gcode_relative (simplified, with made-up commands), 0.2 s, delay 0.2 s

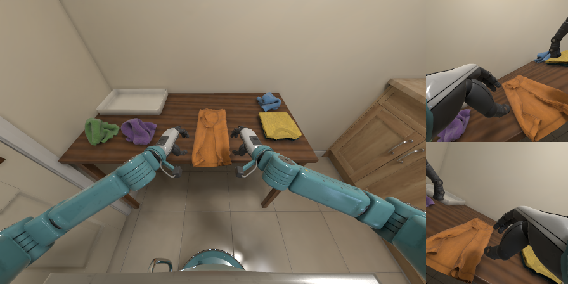R 505 -83 941, 47 35 -81, 87 0 50, 46, tips 15 16 124, 21 78 125, 4 78 125. L 504 107 940, 47 -34 -81, -86 0 -50, 47, tips 15 -16 124, 21 -78 125, 4 -78 126. Base. Head 0 49. Camera 149 0 1354, 66 0 -75, 0 -100 0

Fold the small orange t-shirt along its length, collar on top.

T1 G91 G1 X-12.2 Y2.4 Z-19.7 A0.0 B-5.9 C0.0 S46.5
T2 G91 G1 X-11.1 Y-7.2 Z-19.5 A0.0 B-6.0 C0.0 S46.8
M100 (base) -0.3 0.0 0.0
